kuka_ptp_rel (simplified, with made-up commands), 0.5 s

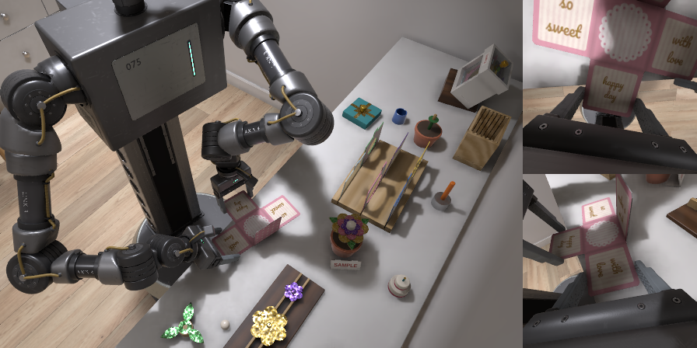R joints 20 33 -44 112 -58 -22 -140, 380 -56 815, 11 74 -66, 99 -14 0, 87. L joints 81 -10 -128 127 -72 -36 42, 288 60 812, 18 -1 -98, -9 -100 0, 86. Torso joints 780. Camera 823 -320 1806, -45 40 -80, 67 74 0

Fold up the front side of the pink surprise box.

R: PTP_REL {A1 0.01, A2 -0.04, A3 -0.03, A4 0.04, A5 -0.02, A6 -0.08, A7 0.05}
R: GRIP(80.9)
L: PTP_REL {A1 1.70, A2 -0.60, A3 0.96, A4 2.07, A5 -0.96, A6 1.10, A7 2.58}
L: GRIP(80.5)
